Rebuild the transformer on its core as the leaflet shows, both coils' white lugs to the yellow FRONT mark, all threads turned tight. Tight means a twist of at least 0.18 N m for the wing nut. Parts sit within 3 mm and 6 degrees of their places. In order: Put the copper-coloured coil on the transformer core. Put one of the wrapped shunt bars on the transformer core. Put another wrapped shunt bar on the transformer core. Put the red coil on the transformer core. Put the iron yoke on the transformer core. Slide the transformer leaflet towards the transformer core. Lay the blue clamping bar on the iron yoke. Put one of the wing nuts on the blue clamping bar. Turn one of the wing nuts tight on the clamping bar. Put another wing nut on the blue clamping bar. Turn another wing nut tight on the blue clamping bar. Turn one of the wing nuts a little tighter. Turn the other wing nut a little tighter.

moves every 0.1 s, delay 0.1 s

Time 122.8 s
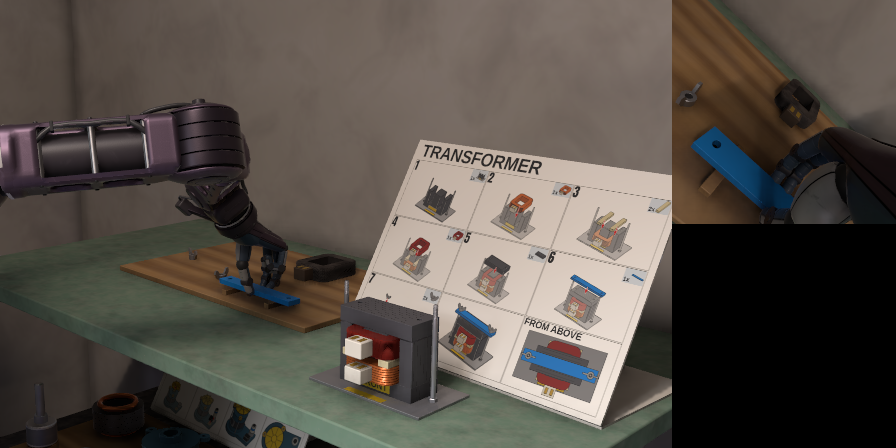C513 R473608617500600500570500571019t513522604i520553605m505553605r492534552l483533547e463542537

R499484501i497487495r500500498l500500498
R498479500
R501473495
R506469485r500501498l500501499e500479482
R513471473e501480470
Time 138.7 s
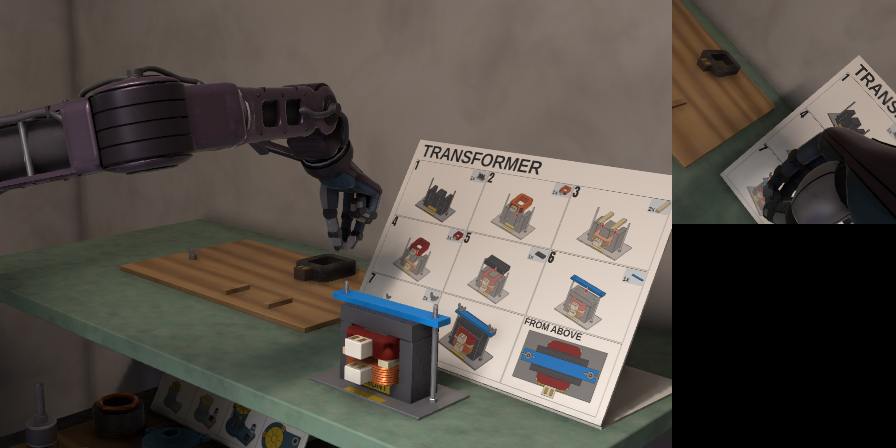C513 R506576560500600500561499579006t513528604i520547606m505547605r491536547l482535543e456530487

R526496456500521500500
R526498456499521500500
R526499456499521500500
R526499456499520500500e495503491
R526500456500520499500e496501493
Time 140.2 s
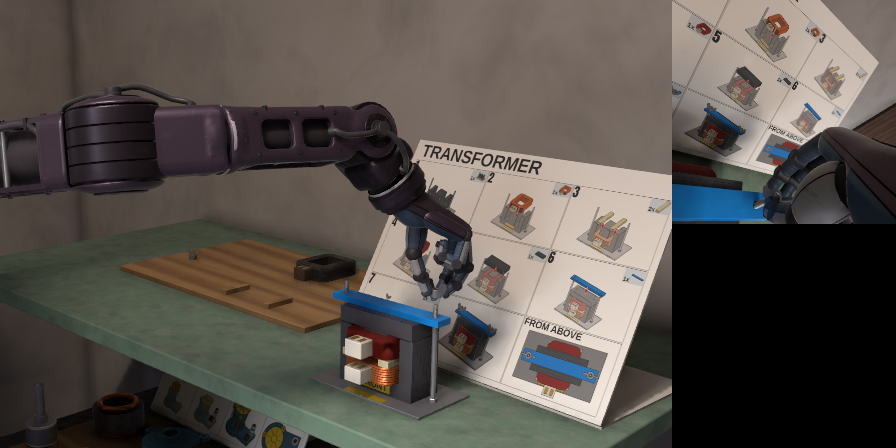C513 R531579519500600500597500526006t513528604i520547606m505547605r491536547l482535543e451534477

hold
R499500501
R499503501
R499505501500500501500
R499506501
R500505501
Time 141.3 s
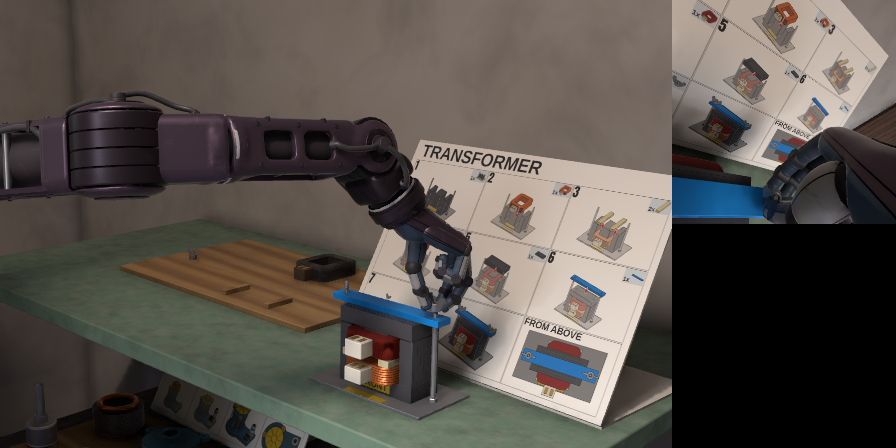C513 R531584520500600500597500526006t513528604i520547606m505547605r491536547l482535543e452535478

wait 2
Rt500508498i499496499m500496499
Rt500502500i500499500m500499500
Rt500498500i500501500m500501500
Rt500497500i500503500m500504500
Rt500494499i500508499m500508499r500500501l500500501
Rt500485499i500516499m500518499l500498502
Rt500489500i500515500m500514500r500498505l501497503
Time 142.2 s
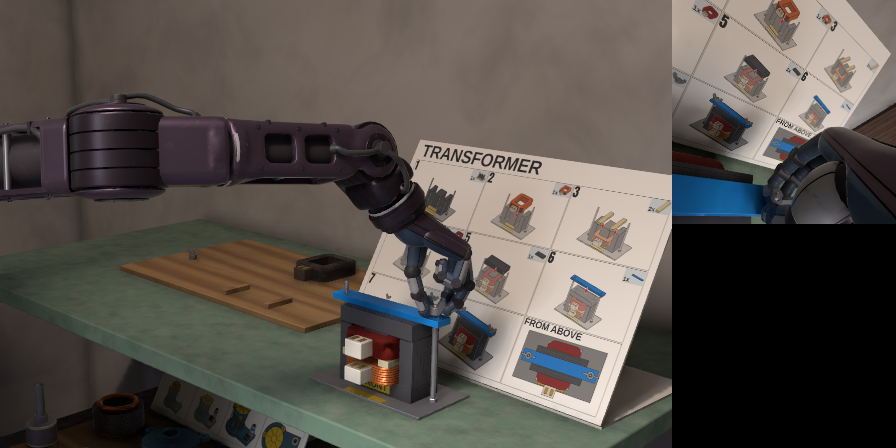C513 R531585519500600500597500526014t513525604i520551606m505552605r491536548l482535543e452535477

Ri500509500m500508500r500499503l500499503
Rl500500502
Rr500500502l500500501
Rl501500501
Rl501500501
Rr500500502l500500501
Rl500500501
Rr500500502l500500501
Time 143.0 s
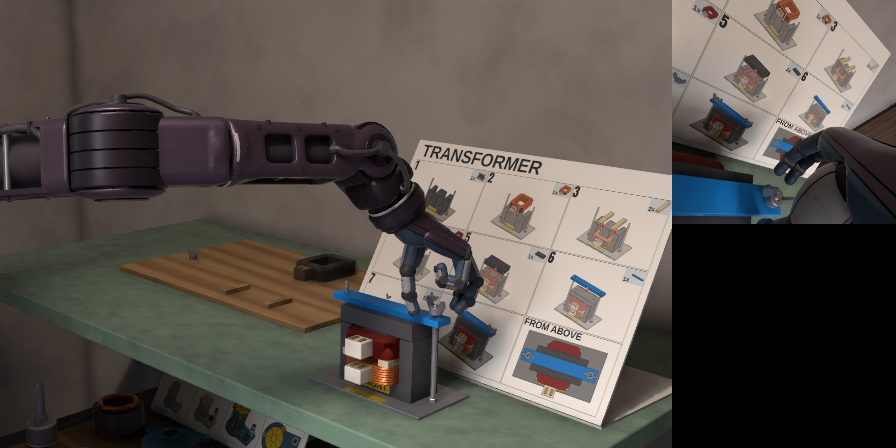C513 R531585520500600500597500526039t512514604i520565605m505565605r491534554l482533548e452535477

Rl500500501
R502499501l500500501
R507498502500500499500r500499501
R507498506l501500501
R502499510
R501500514
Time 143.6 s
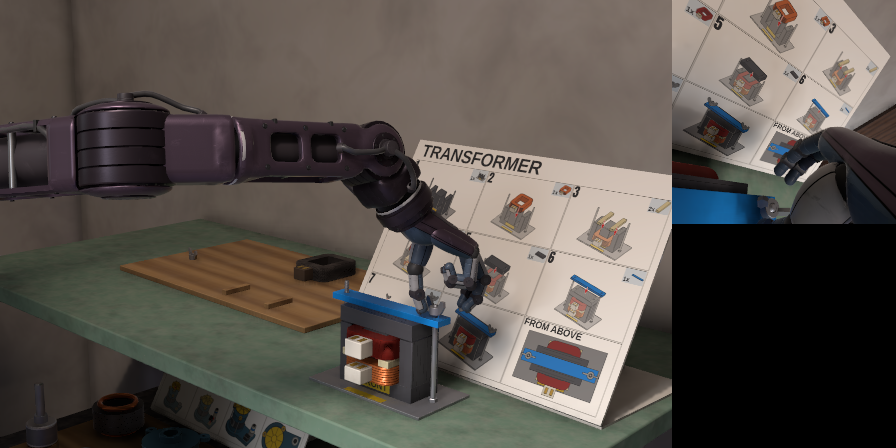C513 R534584521500600500597500526039t512514604i520565605m505565605r491533556l482533550e453535479

R505499515
R511499511
R515499507
R516499501t501504500
R515499495
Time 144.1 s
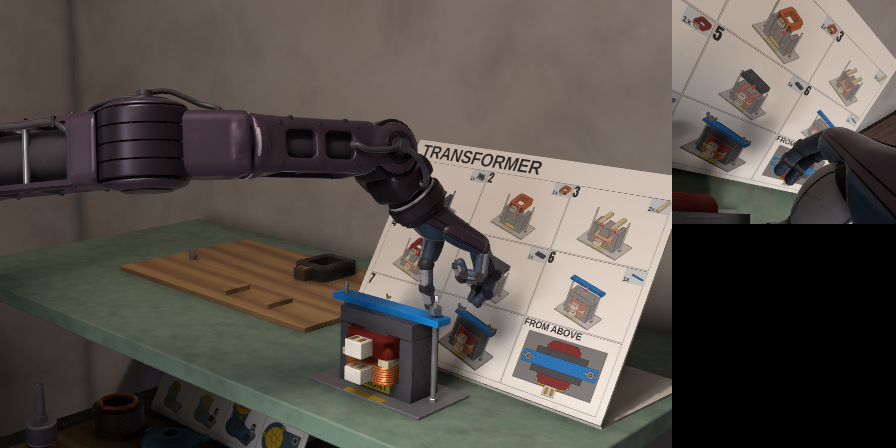C513 R538584526500600500597500526043t512510605i520565605m505565605r491533556l482533550e457535486

R511499488t501506500
R506500483t499506499
R498500483t498506499
R492500484
R486500488t496501500
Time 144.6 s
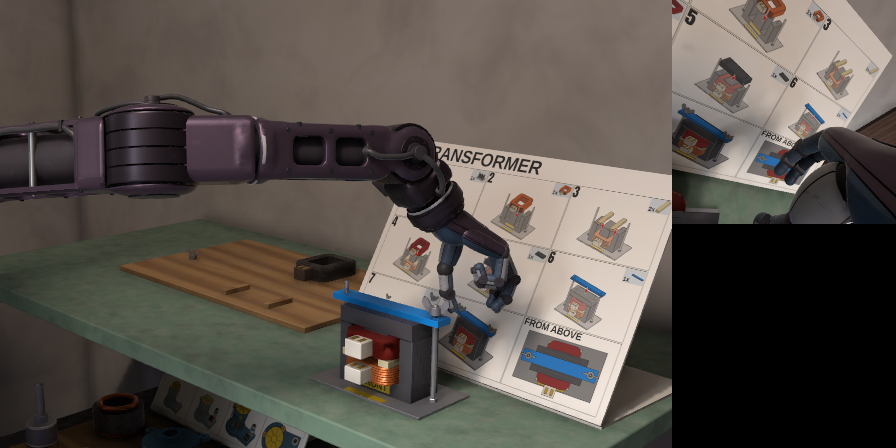C513 R542584520500600500597500526035t516517604i520565605m505565605r491533556l482533550e458537488

R482500493
R481500500t496496501
R482500507t497494501e493497489
R487500513t499493501e496495496
R492499517t501493500
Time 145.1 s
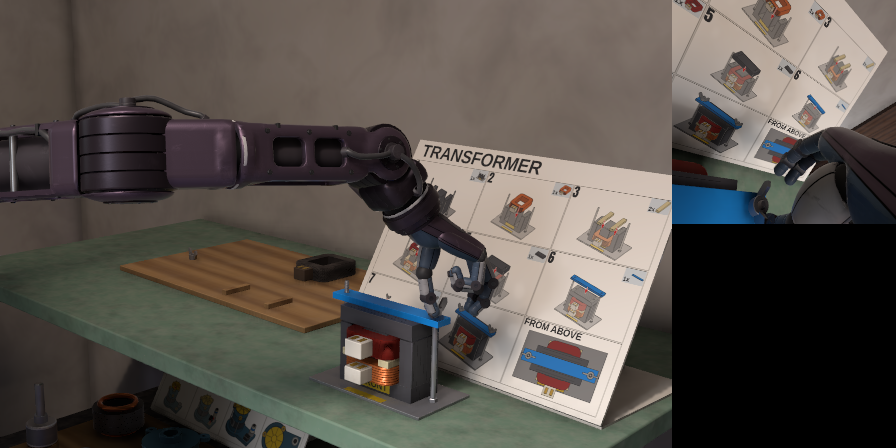C513 R535585519501600500597499526034t510518604i520565605m505565605r491533556l482533550e453536480

R499499519t502494500
R505499517t504495500
R511499513
R515499508t506501501
R517499501t506504501
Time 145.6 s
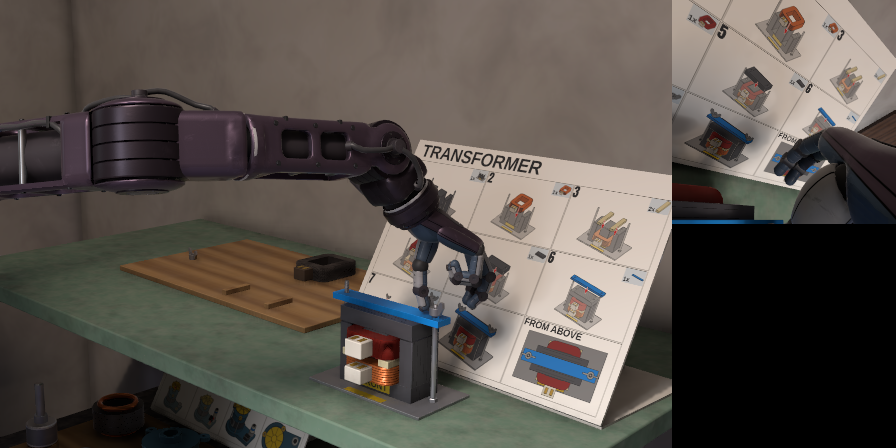C513 R536585525500600500597500526045t510508604i520565605m505565605r491533556l482533550e456535484

R516499494t505507500
R511499488t503509500
R505500483t500509499
R498499483t498507499
R492500484t495506499
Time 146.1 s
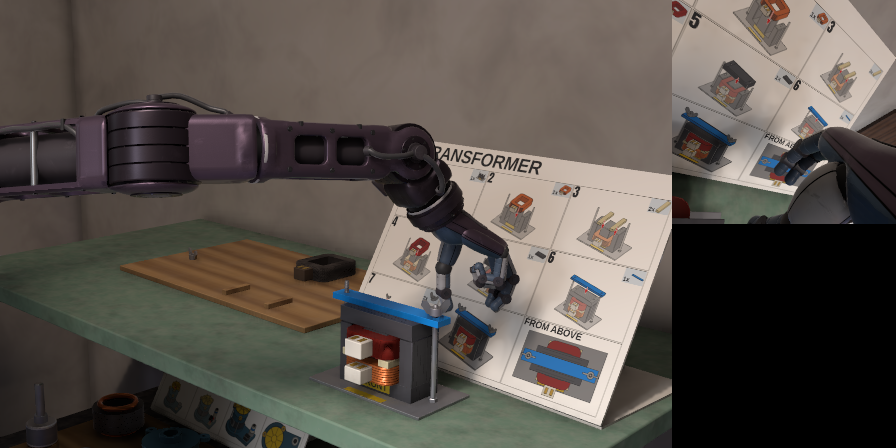C513 R542585521500600500597500526039t519513604i520565605m505565605r491533556l482533550e458536488

R486500488500500500500t493503500
R482500493t492500500
R481500500t493497501
R482500506t494494501
R486500513t497492501e497497496
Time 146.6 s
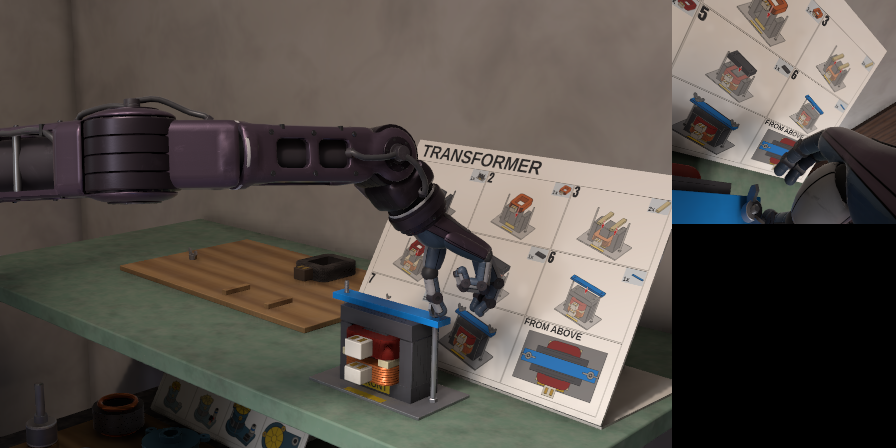C513 R536585518500600500597500526032t510521604i520565605m505565605r491533556l482533550e454537481

R492499517t500492500e502495504
R500499518t503493500
R507499517
R512499513t507498501
R515499508t508501501
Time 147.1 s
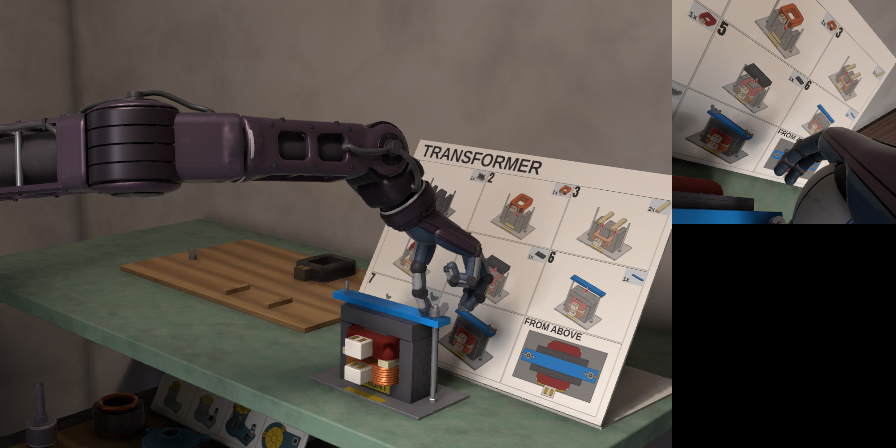C513 R535585524500600500597500526044t507509604i520565605m505565605r491533556l482533550e455535482

R516499500t508504501
R515500493t505507500
R510499487t503509500
R505500484t500510499
R498499483t498509499
